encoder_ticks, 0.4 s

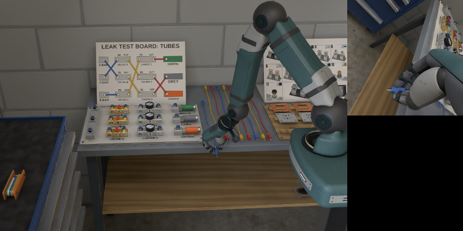R joints 45 39 135 -24 -35, 344 -294 831, -25 -23 -94, 94 -30 -18, 5, tips 16 34 124, 24 53 125, 7 56 125. Torso joints 673. Base. Camera 595 1037 1797, -6 -85 -52, -100 6 0
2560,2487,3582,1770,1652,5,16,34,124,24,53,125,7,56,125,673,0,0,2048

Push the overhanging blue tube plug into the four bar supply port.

2549,2271,3607,1992,1639,0,16,45,121,23,48,123,6,49,122,673,0,0,2048
